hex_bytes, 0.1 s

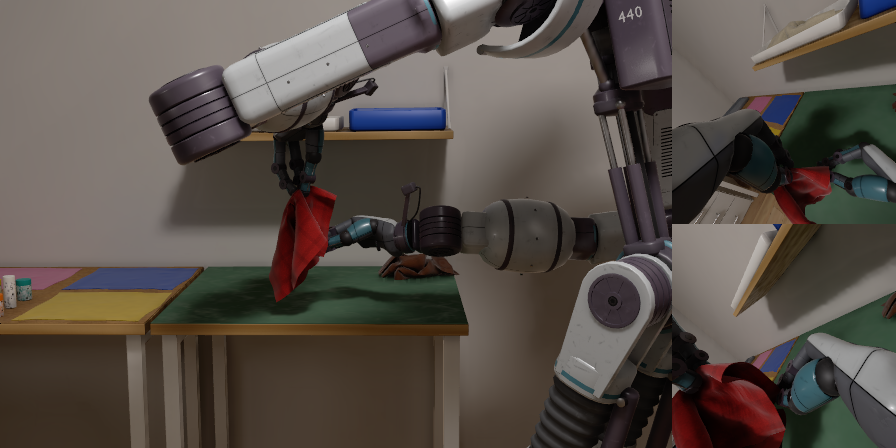R -43 317 1915, -94 26 -20, -21 -1 98, 0, tips 20 50 153, 30 63 155, 7 59 153. L -72 191 1864, 0 100 0, 72 0 -70, 0, tips 21 -46 154, 31 -63 155, 6 -62 154. Base. Camera 1202, 0 14 99, 100 1 0

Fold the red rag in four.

8078207AF81F7A7800FF5800800800800800800800800800800800800800800800FFF800800800800800800800800800800800800
